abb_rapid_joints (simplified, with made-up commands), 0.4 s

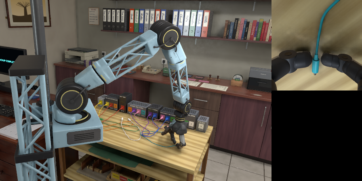R joints 5 53 15 107 -19 22 -70, 683 99 811, 0 8 -100, -3 100 8, 13, tips 0 -20 158, 30 122 160, 0 17 159, -30 122 160. Torso joints 585. Base. Camera -9 -986 1565, 33 89 -31, 94 -34 4
MoveAbsJ [4.7,52.9,14.8,106.9,-19.0,21.8,-69.7], v10, fine, tool0;
g_MoveTo 13.0;
Set_thumb [0.0,-19.5,157.6];
Set_index [30.3,121.5,159.9];
Set_middle [0.0,16.8,159.4];
Set_ring [-30.3,121.6,159.8];
Set_torso [585.2];
Set_base [0.0,0.0,0.0];

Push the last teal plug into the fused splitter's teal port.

MoveAbsJ [4.3,54.0,14.3,106.5,-19.3,20.9,-69.5], v30, fine, tool0;
g_MoveTo 13.4;
Set_thumb [0.0,-19.1,158.2];
Set_index [30.3,124.8,156.9];
Set_middle [0.0,17.6,159.8];
Set_ring [-30.3,125.6,155.8];
